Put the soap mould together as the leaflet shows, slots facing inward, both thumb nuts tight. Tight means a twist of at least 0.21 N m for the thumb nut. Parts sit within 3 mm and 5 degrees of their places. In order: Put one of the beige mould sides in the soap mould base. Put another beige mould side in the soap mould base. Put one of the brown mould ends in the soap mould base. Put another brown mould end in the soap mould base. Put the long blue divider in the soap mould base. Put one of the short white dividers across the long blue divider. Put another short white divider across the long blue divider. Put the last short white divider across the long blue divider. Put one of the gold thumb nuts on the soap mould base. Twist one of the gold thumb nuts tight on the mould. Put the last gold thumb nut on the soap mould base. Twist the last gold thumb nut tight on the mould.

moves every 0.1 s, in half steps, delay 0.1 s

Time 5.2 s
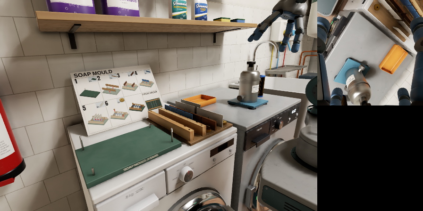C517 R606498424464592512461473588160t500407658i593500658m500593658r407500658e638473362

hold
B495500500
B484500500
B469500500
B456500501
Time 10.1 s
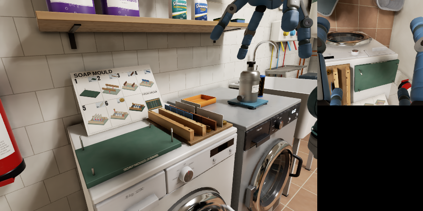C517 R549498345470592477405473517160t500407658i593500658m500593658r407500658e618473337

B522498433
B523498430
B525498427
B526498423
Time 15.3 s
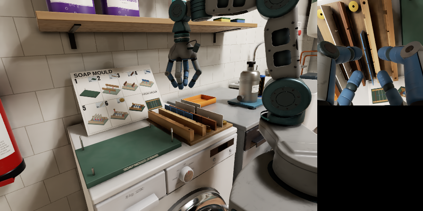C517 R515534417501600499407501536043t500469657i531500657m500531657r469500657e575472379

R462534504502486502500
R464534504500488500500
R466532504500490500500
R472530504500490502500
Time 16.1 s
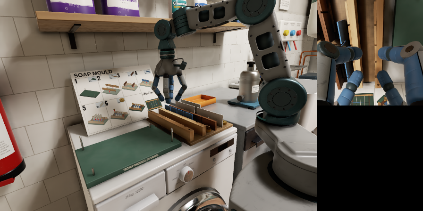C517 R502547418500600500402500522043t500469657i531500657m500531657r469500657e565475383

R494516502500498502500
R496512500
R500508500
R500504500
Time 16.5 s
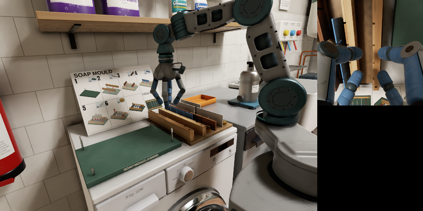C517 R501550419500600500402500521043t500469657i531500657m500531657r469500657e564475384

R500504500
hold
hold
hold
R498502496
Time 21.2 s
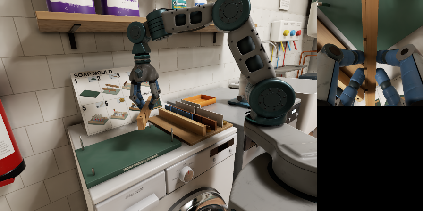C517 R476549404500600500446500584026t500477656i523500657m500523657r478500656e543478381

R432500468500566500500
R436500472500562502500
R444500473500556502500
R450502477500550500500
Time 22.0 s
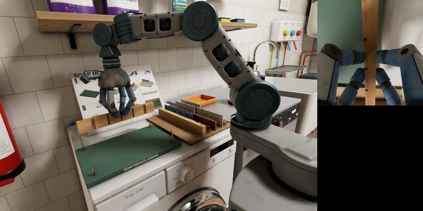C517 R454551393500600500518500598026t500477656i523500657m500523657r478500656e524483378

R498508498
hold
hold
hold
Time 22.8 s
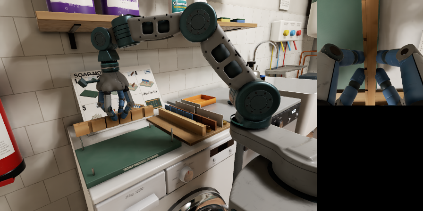C517 R452553393499600502520499598026t500477656i523500657m500523657r478500656e523484377

R500522502
R498516502
R500510502m500462474
R504506502
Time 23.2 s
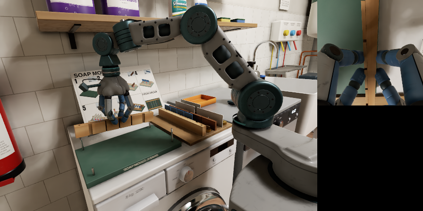C517 R452557393498600501520499598026t500478655i522500656m500523657r478500656e524485378

R506502500502500498500
hold
R504502498
hold
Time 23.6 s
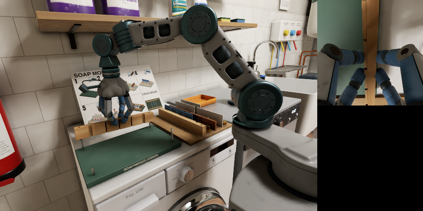C517 R452557393498600502520499598026t500478655i523500656m500523657r478500656e524485378

R500500500
R498500502
R500500504
R502500506
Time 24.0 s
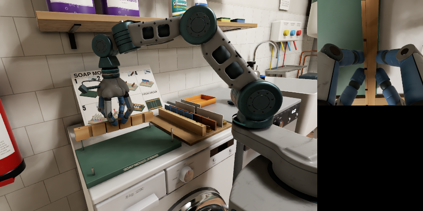C517 R452558393499600502520498598026t500478655i522500656m500523657r478500656e523485377

R504502504
R504504502
R504504502
R504504502
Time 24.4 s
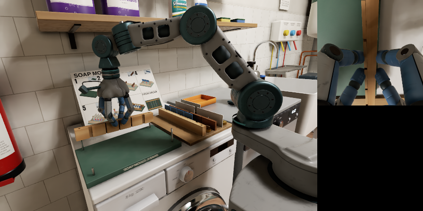C517 R452558393499600502520498598026t500478655i522500656m500523657r478500656e523485377

hold
hold
hold
R504496502
R504490502
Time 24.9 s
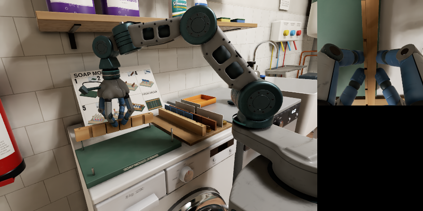C517 R452558393499600502520499598026t500478655i523500656m500523657r478500656e523485378

R504488502
R504488504
R502490502
hold
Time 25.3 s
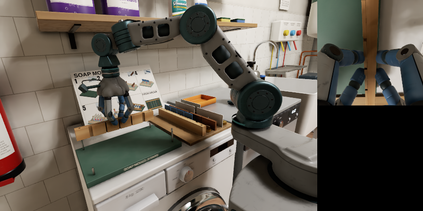C517 R452557393499600502520498598026t500477655i523500656m500523657r478500656e523485377

hold
hold
R502498502500500498500
R504500502502500496500
R502502504
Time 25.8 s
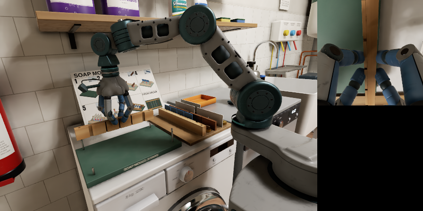C517 R452557393500600502520498598026t500478655i523500656m500523657r478500656e523485377

R502502506t500521489i464501476m500462473r536501476
R504502506
R506502504
R508502502
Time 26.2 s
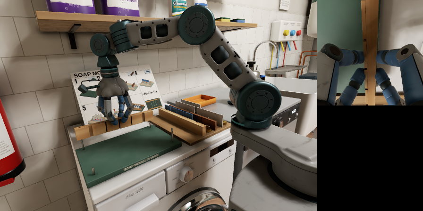C517 R452557393501600503519497598026t500477655i523500656m500523657r478500656e522485377

R508502500
R504502498
hold
R500502500
R498502502
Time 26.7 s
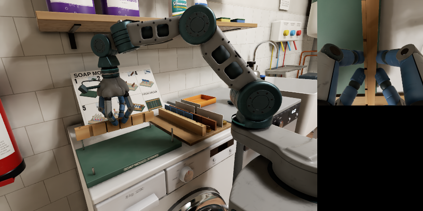C517 R452557393500600503520497598026t500478655i523500656m500523657r478500656e523485377

hold
R502500504
R504500502
R504504502
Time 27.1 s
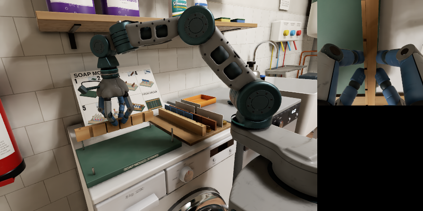C517 R452558394501600503520497598026t500477655i523500656m500523657r478500656e522486377

R504504500
R504504500
hold
hold
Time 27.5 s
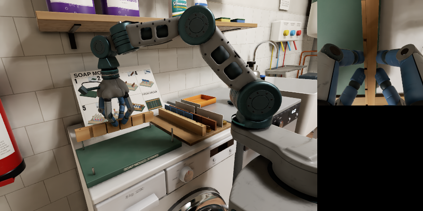C517 R452558393501600503520497598026t500478655i523500656m500523657r478500656e522485377

hold
R502496502
R502492502
R504488502
R504488502
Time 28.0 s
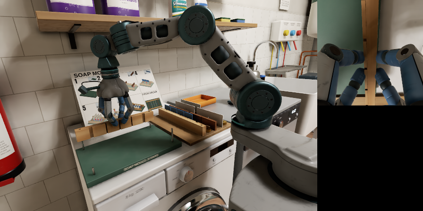C517 R452558393501600503520497598026t500477655i523500656m500523657r478500656e522485377

R504490502
hold
hold
hold
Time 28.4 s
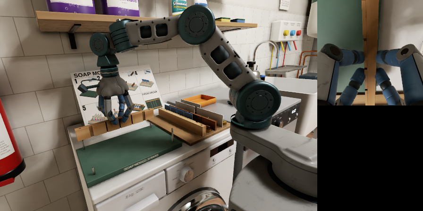C517 R452556393501600503520497598026t500477656i523500656m500523657r478500656e522485376

R504498502
R504500504
R502502506
R502502506
R504502506
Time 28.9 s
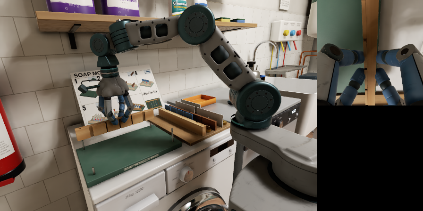C517 R452557394501600503520497598026t500477655i523500656m500523657r478500656e522485376

R508502505
R510500501
R508500498
R504500496
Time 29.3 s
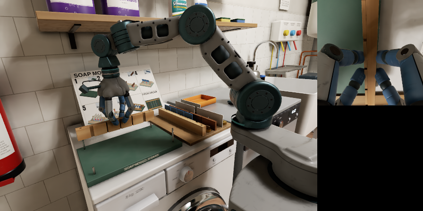C517 R453557394501600503520497598026t500477655i523500656m500523657r478500656e523485377

R500500496
R498500498t500520490i464501476m500462472r536501476
R496500500
R498500502
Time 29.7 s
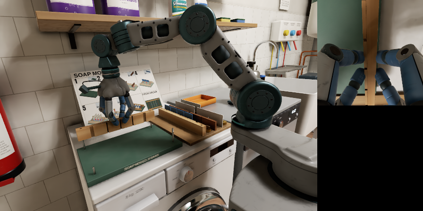C517 R453558394501600503520497598026t500477656i522500656m500523657r478500656e522485377

R500500504
R502502504
R504504500
R504504498
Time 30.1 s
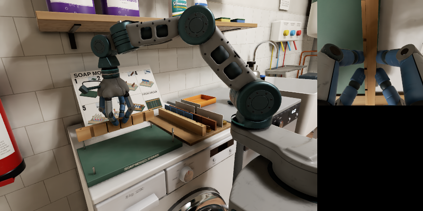C517 R453558394501600503520497598026t500477656i522500656m500522657r478500656e522485377

R502504498
R502502500
hold
hold
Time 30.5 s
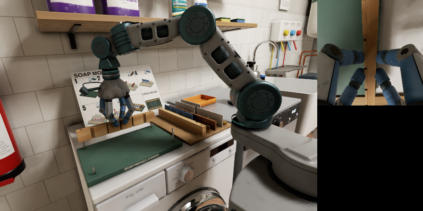C517 R453559394501600503520497598026t500477656i522500656m500522656r478500656e522485377

R502500500502500498500
R502502500
R502506500
R502510502500500498500
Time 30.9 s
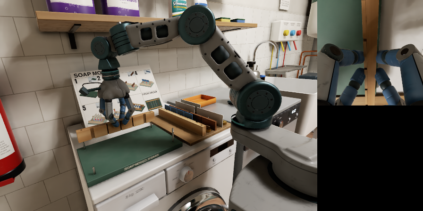C517 R453559394501600503520496598026t500477656i522500656m500522657r477500656e522485377

R502514502
R502516502
R502514500
R502510500
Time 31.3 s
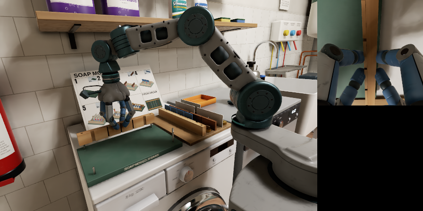C517 R453562394502600503520497598026t500477656i522500656m500522656r478500656e521486377

hold
R504504502
hold
hold
R504498502
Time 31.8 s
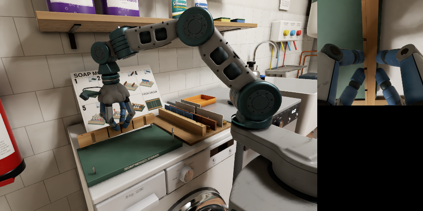C517 R453563394502600504520496598026t500477656i523500656m500522656r478500656e521486377

R504494502
R504488502
R504484502
R502488502
hold
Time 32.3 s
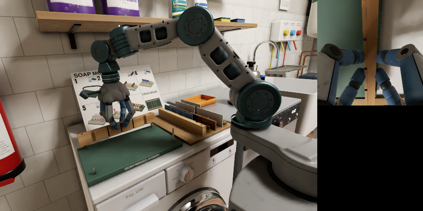C517 R453561394503600503521496598026t500477656i523500656m500522656r478500656e521486377

hold
R504498504498500502500
R506500504498500504500
R506500506498500504500
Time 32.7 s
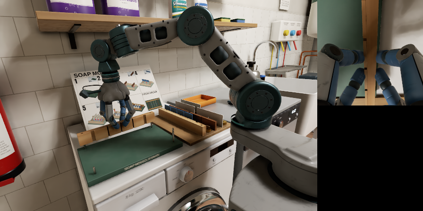C517 R453561394502600503521497598026t500477656i522500656m500522656r478500656e522486377

R502500504
R502500504
R504498502
R506498500
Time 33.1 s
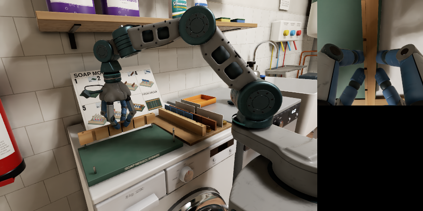C517 R454562395501600502521497598026t500477656i522500656m500522656r478500656e523485378

R506500498
R504500498
R502500498
R498498500
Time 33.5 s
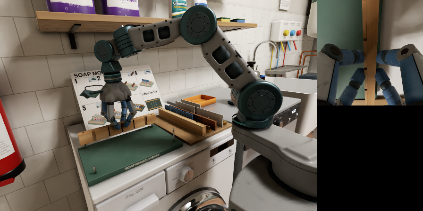C517 R454562394500600503522497598026t500477656i523500656m500522656r478500656e523485378

hold
R498500502
R498500504
R500502502
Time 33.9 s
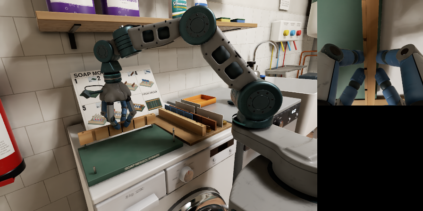C517 R454562394501600502521498598026t500477656i523500656m500522656r477500656e523485378

R502502500
R502504500
R502504500
hold
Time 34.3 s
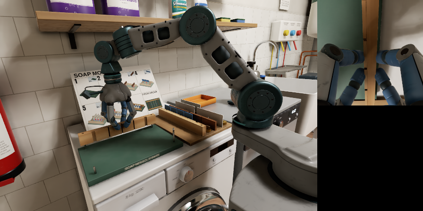C517 R454562394501600502522498598026t500477656i522500656m500522656r478500656e523485378

hold
hold
R500496502
R500490502
R502486500
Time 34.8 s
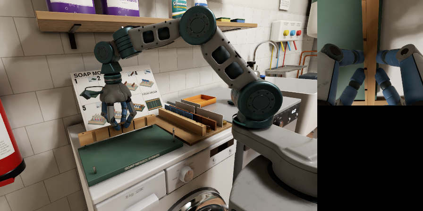C517 R454562394501600502521498598026t500477656i522500656m500522656r477500656e523485378

R502484500
hold
hold
hold
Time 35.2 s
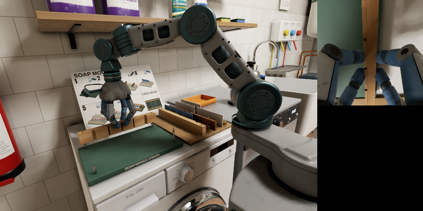C517 R454561394501600502521497598026t500477656i523500656m500522656r478500656e523485377

R502498502
R504500502500500500500
R502502504
R502502506
R504502506
R508502504
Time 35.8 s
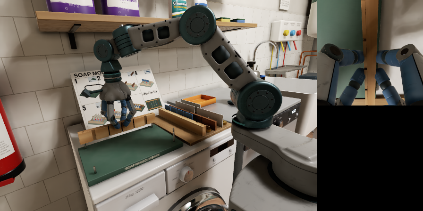C517 R454561395501600502521498598026t500477656i522500656m500522656r478500656e523485378

R508502502500502500500
R510502497
R506502498
R502502498
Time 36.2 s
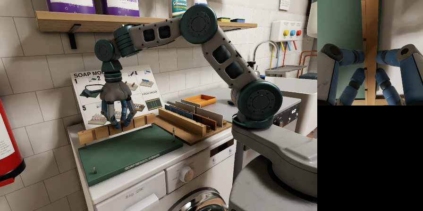C517 R454561394500600502522498598026t500477656i523500656m500522656r478500656e524485378

R500500500
R498500502
R498502504
R500502506
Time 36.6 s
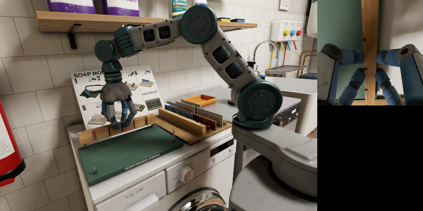C517 R454562394500600502522498598026t500477656i522500656m500522656r477500656e523485378

R502502504
R504504502
R504504502
R504504502
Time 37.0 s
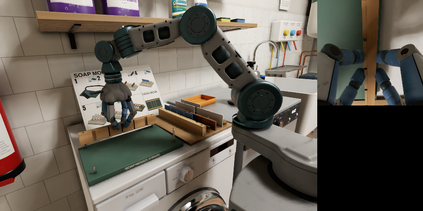C517 R454562394500600502522498598026t500477656i522500656m500522656r478500656e524485378

hold
R502502502
hold
hold
R502496502
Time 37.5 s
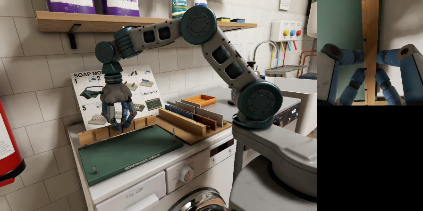C517 R454563394500600502522498598026t500477656i522500656m500522656r477500656e524485378

R502490502
R502488502
R502486502
hold
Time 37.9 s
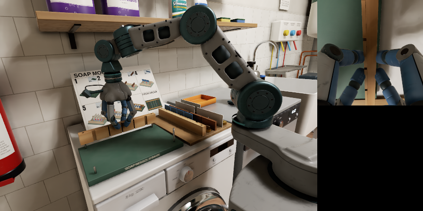C517 R454561395500600502522498598026t500477656i522500656m500522656r478500656e523485378

hold
hold
R504498502e504504504
R506500502e504506506
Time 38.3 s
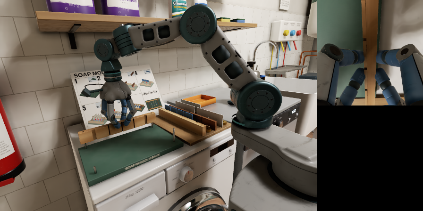C517 R454561395501600502522498598026t500477656i522500656m500522656r478500656e523485378

R504502506500502500500
R500504506
R504502506
R508500504
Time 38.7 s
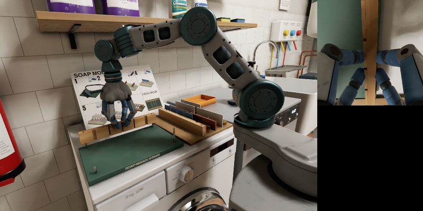C517 R454561395501600502522498597026t500477656i522500656m500522656r478500656e524486378

R510502501
R508502498500500498500
R504502496i464499476m499462472r537499475
R500502496i464499476m499462472r537499475
